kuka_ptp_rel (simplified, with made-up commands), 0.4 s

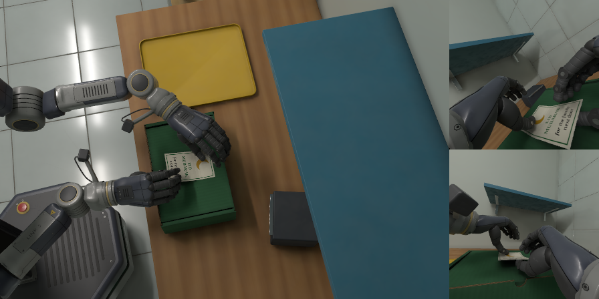R joints -43 -8 4 92 -102 -45 133, 505 -51 111, 86 24 -46, 51 -45 73, 20, tips 15 28 125, 21 63 125, 4 63 125, -13 63 121, -27 65 109. L joints -10 26 4 70 70 -51 -67, 602 -40 120, 34 -59 -73, -49 55 -67, 52, tips 16 -14 124, 21 -81 126, 4 -81 125, -13 -82 122, -27 -84 110. Torso joints 600. Base. Camera 543 -450 1258, 8 35 -93, 97 -25 -1

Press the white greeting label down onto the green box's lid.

R: PTP_REL {A1 -2.15, A2 -5.83, A3 -4.66, A4 4.60, A5 0.19, A6 -6.81, A7 -0.79}
R: GRIP(18.4)
R: SET_thumb({thumb_x -0.3, thumb_y 2.0, thumb_z 0.0})
L: PTP_REL {A1 0.02, A2 0.15, A3 0.02, A4 -0.32, A5 0.09, A6 0.00, A7 -0.15}
L: GRIP(72.9)
L: SET_thumb({thumb_x -0.7, thumb_y 2.1, thumb_z 0.0})
